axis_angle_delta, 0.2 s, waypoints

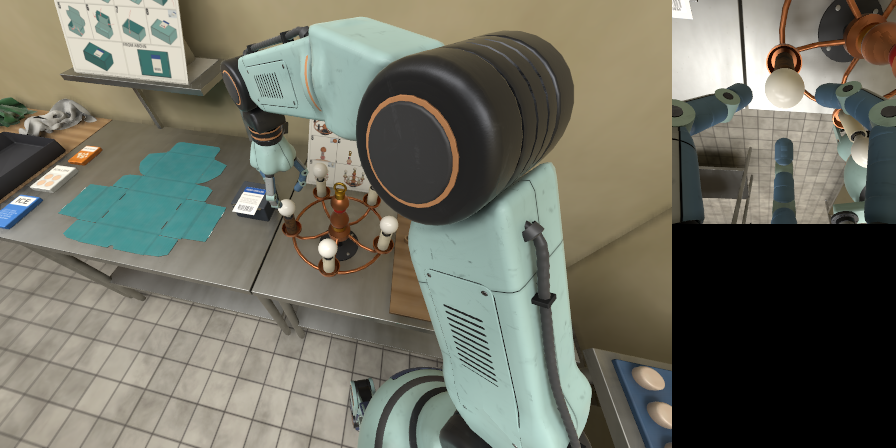R 464 306 1114, 0 -1 -100, -66 -75 1, 58, tips 0 -37 146, 32 18 146, -32 19 147. Base. Head -4 54. Camera 43 205 1547, 59 -4 -81, -7 -100 0

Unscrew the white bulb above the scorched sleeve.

position: -0.5 0.0 -3.5; rotation: 0.99 -0.06 0.13 0.2; gripper: 5.6; thumb: 0.0 0.2 0.0; index: -0.2 -0.1 0.0; middle: 0.2 -0.1 0.0
base: 0.0 0.0 0.0
